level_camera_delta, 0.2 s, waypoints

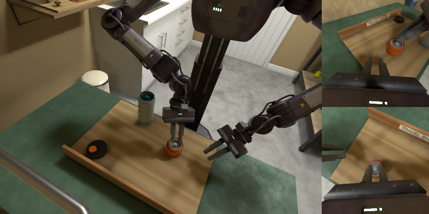R 118 545 386, 6 87 -49, -99 0 -13, 18. L 239 562 336, -75 61 -26, -32 0 95, 20. Base. Camera 644, 7 70 71, 99 -10 0

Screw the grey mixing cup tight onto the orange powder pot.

R483484520506481511540 L500501500500500500540 B500500500
